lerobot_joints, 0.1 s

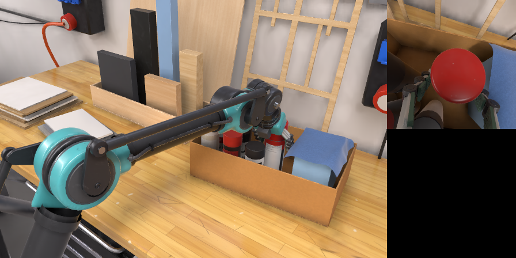R joints -36 33 94 10 57 -18, 899 508 127, 36 44 -82, 77 -63 0, 77. Camera 542 -395 714, 10 86 -50, 99 -12 0
{"j1.pos": -36.1, "j2.pos": 33.2, "j3.pos": 94.2, "j4.pos": 10.0, "j5.pos": 56.5, "j6.pos": -17.7, "grip.pos": 67}

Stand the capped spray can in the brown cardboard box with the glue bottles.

{"j1.pos": -35.9, "j2.pos": 31.7, "j3.pos": 92.1, "j4.pos": 10.2, "j5.pos": 56.6, "j6.pos": -18.0, "grip.pos": 67}
